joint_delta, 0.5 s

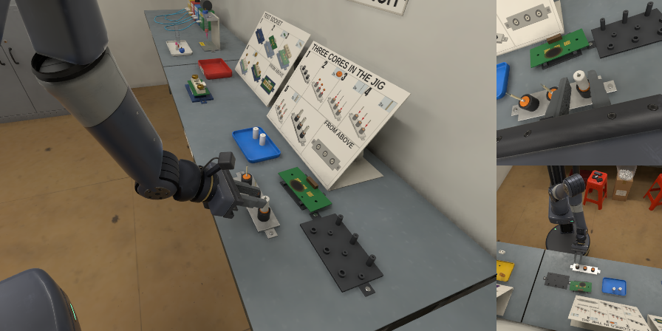R joints -28 52 110 -126 46 -17, 547 117 86, 82 -22 -53, -25 -97 0, 28. Torso joints 530. Base. Camera 288 -197 516, 46 62 -64, 82 -57 3

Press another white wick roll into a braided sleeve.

R462492415628467372500 B500500500
